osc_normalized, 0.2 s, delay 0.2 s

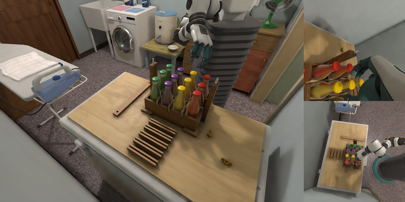R 505 -346 1105, 17 -25 -95, 94 33 9, 43, tips 15 18 124, 24 76 126, 6 76 125, -10 40 66, -21 38 59. Base. Camera 1053 -531 1425, -71 -1 -70, 2 100 -3

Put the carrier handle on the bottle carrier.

[-0.027, 0.026, 0.020, -0.006, -0.006, 0.000, 0.08, 0.000, 0.000, 0.000, 0.000, 0.000, 0.000, 0.000, 0.000, 0.000, 0.000, 0.000, 0.000, 0.000, 0.000, 0.000, 0.067, -0.089, -0.028]
